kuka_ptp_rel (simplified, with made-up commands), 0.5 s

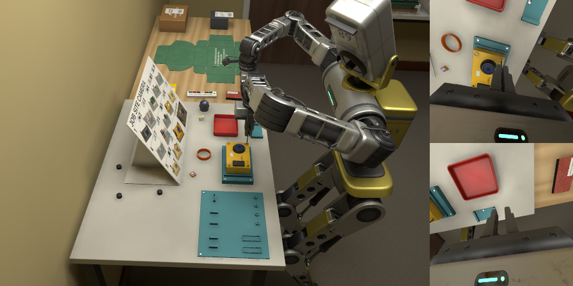R joints 103 69 -100 123 -85 89 -126, 360 -271 124, 0 0 -100, 0 -100 0, 16. L joints 112 5 -108 101 109 -71 2, 351 -44 115, 0 0 -100, -100 -4 0, 2. Torso joints 377. Base. Camera 476 947 942, 0 -75 -67, -100 -3 4

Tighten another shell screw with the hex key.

R: PTP_REL {A1 0.03, A2 -0.01, A3 0.02, A4 -0.03, A5 0.05, A6 0.04, A7 -0.01}
L: PTP_REL {A1 -5.11, A2 1.42, A3 5.02, A4 -0.18, A5 -4.80, A6 -5.08, A7 -61.36}
L: GRIP(0.0)
